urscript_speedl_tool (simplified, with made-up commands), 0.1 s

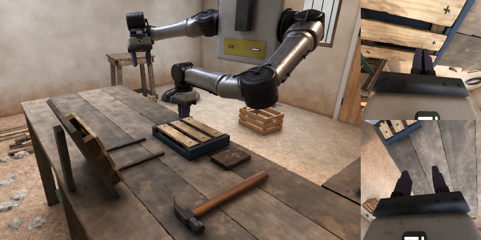R -164 217 1122, 13 94 -31, -92 0 -39, 48. L 13 402 988, 1 100 0, -59 1 81, 3. Base. Camera 493, 0 40 92, 100 1 0

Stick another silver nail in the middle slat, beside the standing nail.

right: speedl(in_tool([0.000, 0.000, 0.000, 0.00, 0.00, 0.00]), a=5)
right: rq_move(126)
left: speedl(in_tool([0.008, 0.087, 0.004, 0.00, 0.00, 0.00]), a=5)
left: rq_move(254)
set_base([0.000, 0.000, 0.00])
